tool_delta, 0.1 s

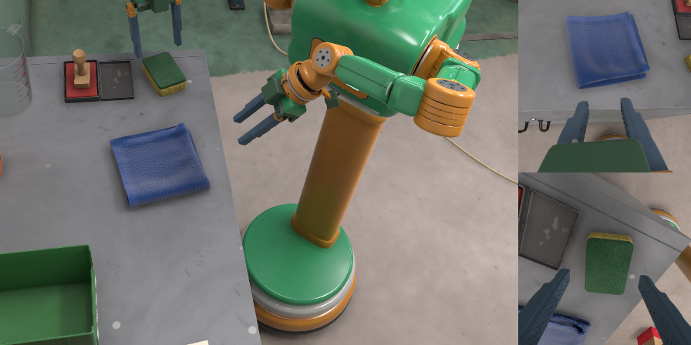R -106 944 990, 10 98 -18, 86 1 52, 80. L 73 894 740, -57 82 -1, -22 -15 96, 36. Camera 1910, 9 81 58, 99 -11 0

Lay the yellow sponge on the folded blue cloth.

R501501510500500500500 L500500500
